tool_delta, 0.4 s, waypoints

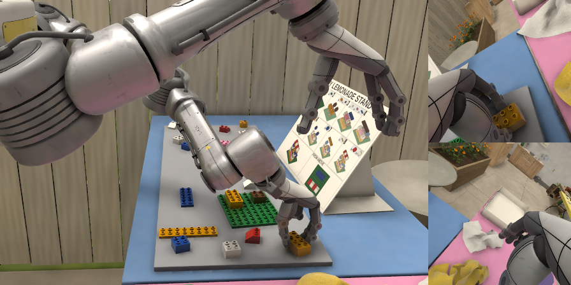R 192 188 616, 0 100 0, 100 0 8, 104, tips 9 -10 133, 25 112 135, 7 113 135, -11 113 131. L 184 503 812, 0 100 0, -93 0 -37, 25, tips 15 -31 134, 26 -72 135, 7 -72 135, -11 -44 64. Base. Camera 538, 1 34 94, 100 -2 0

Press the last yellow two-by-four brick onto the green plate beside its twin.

L494502484500500501485t504466486i497517494m499516493r500499497 B500500500
